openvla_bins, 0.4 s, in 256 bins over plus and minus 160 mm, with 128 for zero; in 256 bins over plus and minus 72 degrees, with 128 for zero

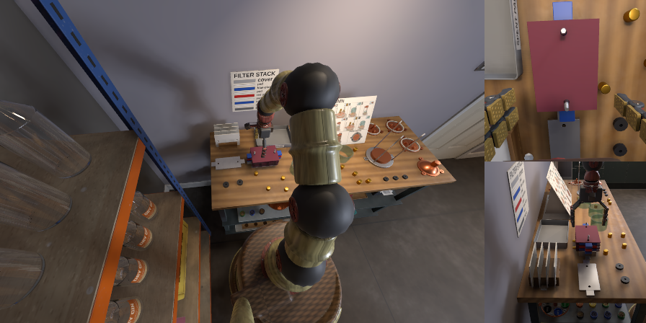R 103 -82 987, -1 56 83, 12 82 -55, 125. Base. Camera 925, 0 -55 -83

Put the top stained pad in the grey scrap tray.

148 147 160 128 128 128 241 128 128 128
